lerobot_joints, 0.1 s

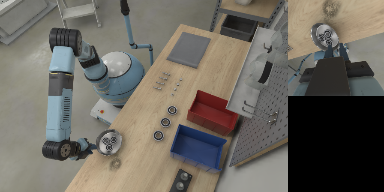R joints -52 34 -24 87 28 77 -51, 660 441 108, -32 10 -94, 89 -30 -34, 23. Camera 683 860 982, -41 -33 -85, -50 86 -10
{"j1.pos": -52.1, "j2.pos": 34.0, "j3.pos": -23.7, "j4.pos": 87.2, "j5.pos": 28.4, "j6.pos": 77.0, "j7.pos": -51.4, "grip.pos": 25}

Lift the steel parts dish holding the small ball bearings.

{"j1.pos": -52.7, "j2.pos": 34.6, "j3.pos": -24.1, "j4.pos": 88.2, "j5.pos": 29.0, "j6.pos": 75.5, "j7.pos": -52.0, "grip.pos": 25}
